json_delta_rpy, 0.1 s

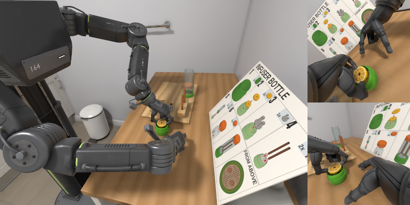R 550 -26 36, -43 57 -70, 80 60 0, 81, tips 13 -8 104, 20 86 105, 5 86 105, -8 34 55, -18 33 50. L 509 50 39, 0 0 -100, -100 3 0, 23, tips 14 -15 90, 14 -64 91, 5 -38 53, -8 -36 47, -18 -35 42. Base. Camera 621 -419 471, -24 80 -55, 97 23 -8

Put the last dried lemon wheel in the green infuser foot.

{"left": {"grip": 0.26, "thumb": {"thumb_x": 0.0, "thumb_y": 1.0, "thumb_z": 0.0}, "index": {"index_x": 0.0, "index_y": -2.0, "index_z": 0.0}}}
